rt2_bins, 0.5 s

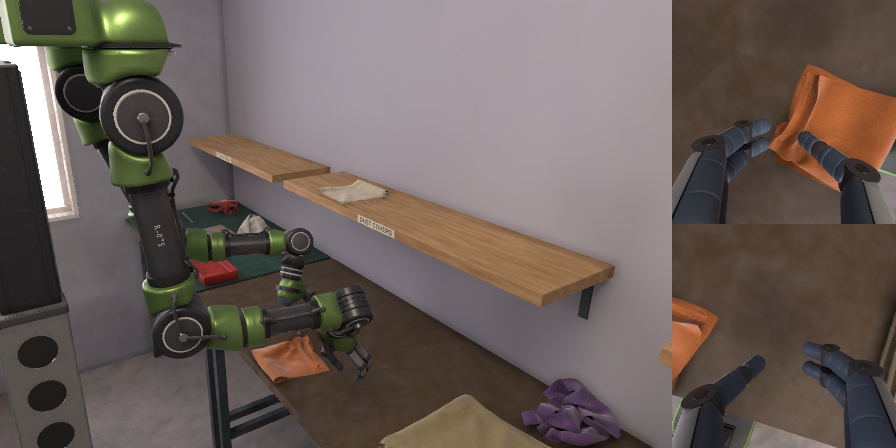R 493 -215 871, 36 7 -93, 41 -91 9, 40, tips 0 -29 145, 12 28 147, -12 28 147. L 512 18 867, 26 -17 -95, -96 -18 -23, 30, tips 0 24 146, 12 -23 147, -12 -23 147. Base. Camera -125 -1083 1607, 52 79 -33, 83 -55 0

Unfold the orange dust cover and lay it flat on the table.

0 127 126 127 145 139 65 175 128 128 128 128 128 128 128 128 128 120 104 119 125 144 184 195 128 128 128 128 128 128 128 128 128 128 128 128
